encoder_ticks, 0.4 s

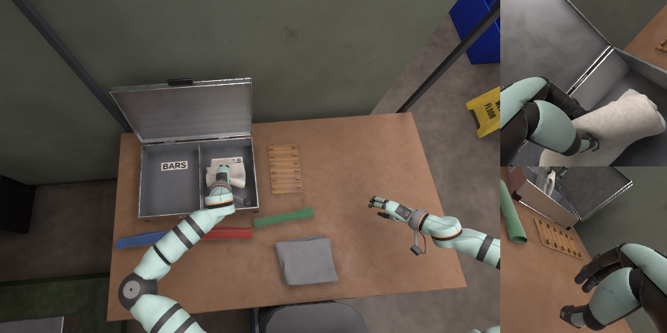R joints 103 96 -119 127 21 -2 70, 456 -240 962, 24 24 -94, 67 66 34, 28, tips 13 19 104, 18 60 105, 3 59 105. L joints 68 67 -60 104 62 -71 84, 604 246 959, 19 0 -98, -98 -1 -19, 4, tips 6 -26 105, 18 -41 105, 3 -45 106. Torso joints 237. Base. Camera 296 191 1891, 34 -3 -94, -8 -100 0
3217,3142,695,3488,2285,2024,2842,28,13,19,104,18,60,105,3,59,105,2820,2811,1362,3236,2750,1238,3003,4,6,-26,105,18,-41,105,3,-45,106,237,0,0,2048

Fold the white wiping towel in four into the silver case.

3217,3142,695,3488,2285,2024,2842,28,12,18,104,18,60,105,3,59,105,2907,2769,1365,3106,2907,1200,2889,0,18,-65,86,15,-18,92,4,-32,99,237,0,0,2048
